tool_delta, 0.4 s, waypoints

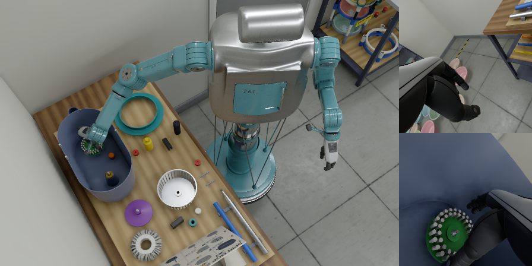R -536 1692 833, 2 100 2, -78 0 63, 96, tips 15 -17 120, 21 110 122, 4 111 123. L 502 1587 677, 0 100 0, -17 0 99, 22, tips 15 -21 124, 15 -72 125, 6 -43 74. Base. Camera 1775, -1 89 46, 100 2 0

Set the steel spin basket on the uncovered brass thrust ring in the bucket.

R500501483500500500500t500499500i500500499m500500500 L500500500t500500500i500500500m500500500 B500500500
